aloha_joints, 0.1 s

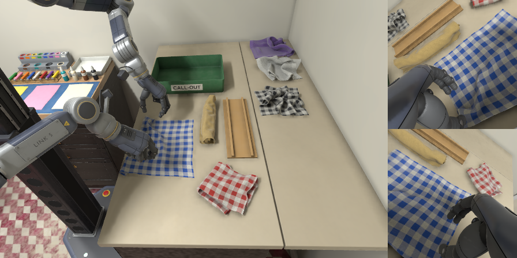R joints 72 43 -120 116 14 -70 63, 374 -119 71, -12 12 -98, 99 1 -12, 46, tips 15 16 125, 24 77 126, 7 77 126, -10 40 66, -21 39 60. L joints 50 62 -117 110 33 -63 76, 382 91 68, -25 -12 -96, -97 10 24, 47, tips 15 -16 124, 24 -78 125, 6 -77 126, -10 -40 66, -21 -39 60. Torso joints 783. Base. Camera 602 -599 641, -8 71 -70, 100 4 -7
[0.865, 1.078, -2.036, 1.916, 0.573, -1.097, 1.327, 0.49, 0.015, -0.016, 0.124, 0.024, -0.078, 0.125, 0.006, -0.077, 0.126, -0.010, -0.040, 0.066, -0.021, -0.039, 0.060, 1.253, 0.754, -2.088, 2.024, 0.241, -1.216, 1.102, 0.48, 0.015, 0.016, 0.125, 0.024, 0.077, 0.126, 0.007, 0.077, 0.126, -0.010, 0.040, 0.066, -0.021, 0.039, 0.060, 0.783, 0.000, 0.000, 0.000]

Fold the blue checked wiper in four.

[0.880, 1.044, -2.061, 1.951, 0.430, -1.130, 1.402, 0.48, 0.015, -0.015, 0.124, 0.024, -0.077, 0.126, 0.006, -0.078, 0.125, -0.010, -0.040, 0.065, -0.021, -0.039, 0.060, 1.248, 0.741, -2.091, 2.010, 0.183, -1.202, 1.118, 0.47, 0.015, 0.016, 0.125, 0.024, 0.077, 0.125, 0.007, 0.077, 0.126, -0.010, 0.040, 0.065, -0.021, 0.040, 0.059, 0.783, 0.000, 0.000, 0.000]
